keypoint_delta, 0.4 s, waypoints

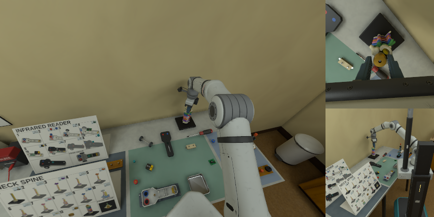R 187 618 584, 1 100 0, 45 -1 89, 33. Base. Head 50 46. Camera 796, 0 72 69, 100 0 0

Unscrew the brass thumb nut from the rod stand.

R500500500535500506464501492 B500500500
